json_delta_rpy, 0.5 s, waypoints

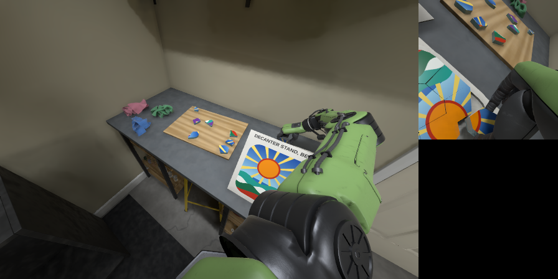R 269 -731 53, 6 -10 -99, 91 42 1, 20, tips 15 22 124, 15 70 125, 6 45 63, -11 43 56. Base. Head -40 45. Camera 124 -71 620, 54 -44 -72, -64 -77 0

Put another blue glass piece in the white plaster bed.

{"arm": {"position": {"x": -4.2, "y": -0.8, "z": -7.2}, "rotation": {"roll": -0.2, "pitch": 0.4, "yaw": -0.4}, "grip": 0.05, "thumb": {"thumb_x": 1.0, "thumb_y": 10.4, "thumb_z": -1.9}, "index": {"index_x": 1.3, "index_y": -9.7, "index_z": -2.1}, "middle": {"middle_x": 0.0, "middle_y": 0.0, "middle_z": -0.1}, "ring": {"ring_x": 0.0, "ring_y": 0.0, "ring_z": -0.1}}, "head": {"pan": 0.2, "tilt": 0.0}}
